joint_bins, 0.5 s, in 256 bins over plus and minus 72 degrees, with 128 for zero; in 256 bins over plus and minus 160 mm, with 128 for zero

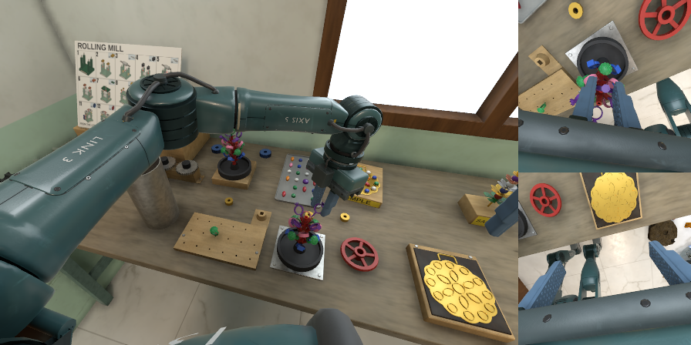R joints -27 123 34 117 -63 80 -138, 377 -299 286, 0 0 -100, 0 -100 0, 110. L joints 93 4 -98 73 -81 91 -156, 466 -19 157, -11 10 -99, -69 -72 0, 22. Torso joints 460. Base. Head 16 41. Camera 110 23 546, 72 20 -66, 27 -96 0

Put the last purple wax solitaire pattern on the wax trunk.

128 128 128 128 128 128 128 255 128 129 127 131 127 127 131 49 128 128 128 128 128 128
